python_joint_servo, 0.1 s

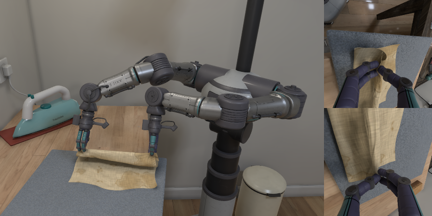R joints 112 -8 -45 61 -107 58 97, 499 -249 920, 38 17 -91, 73 55 41, 0, tips 0 -2 93, 8 5 96, -8 6 96. L joints 94 -15 87 65 73 97 116, 367 -80 919, 35 22 -91, 73 56 41, 0, tips 0 5 94, 8 -4 95, -8 -3 95. Torso joints 285. Camera 870 363 1386, -70 -57 -42, -65 76 5
right.servo_j([1.952, -0.140, -0.790, 1.060, -1.862, 1.019, 1.694])
right.gripper.move(0.000)
right.move_thumb(0.000, -0.002, 0.093)
right.move_index(0.008, 0.005, 0.096)
right.move_middle(-0.008, 0.006, 0.096)
left.servo_j([1.643, -0.268, 1.519, 1.131, 1.273, 1.691, 2.024])
left.gripper.move(0.000)
left.move_thumb(0.000, 0.005, 0.094)
left.move_index(0.008, -0.004, 0.095)
left.move_middle(-0.008, -0.003, 0.095)
torso.move(0.285)

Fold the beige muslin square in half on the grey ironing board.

right.servo_j([1.867, -0.127, -0.794, 0.937, -1.861, 0.998, 1.768])
right.move_thumb(0.000, 0.005, 0.090)
right.move_index(0.008, -0.003, 0.092)
right.move_middle(-0.008, -0.003, 0.092)
left.servo_j([1.605, -0.271, 1.483, 1.054, 1.257, 1.657, 1.965])
left.move_thumb(0.000, -0.003, 0.089)
left.move_index(0.008, 0.003, 0.092)
left.move_middle(-0.008, 0.002, 0.092)
